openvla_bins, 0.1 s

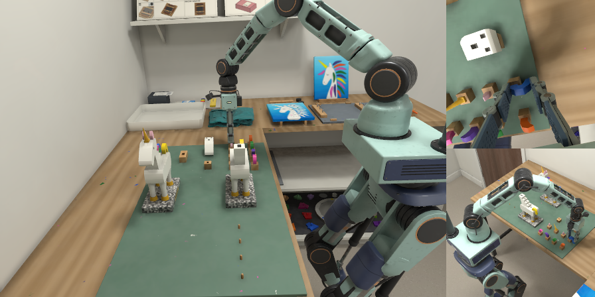R 31 -52 1272, 5 94 35, 1 -35 94, 38. Base. Camera 547, -4 -91 -42

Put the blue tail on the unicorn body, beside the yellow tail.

128 128 128 128 128 128 57 128 128 128
